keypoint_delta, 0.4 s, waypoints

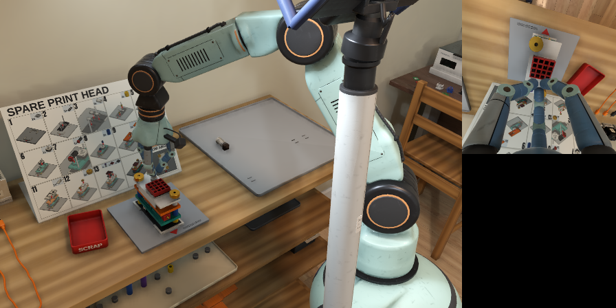R -150 669 880, 0 100 0, -93 0 -36, 4, tips 0 -10 147, 9 5 147, -9 5 147. Base. Camera 826, 3 57 82, 100 -6 0

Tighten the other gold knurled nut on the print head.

R518500487485501511516501491t500500500i500501500m500500500 B500500500
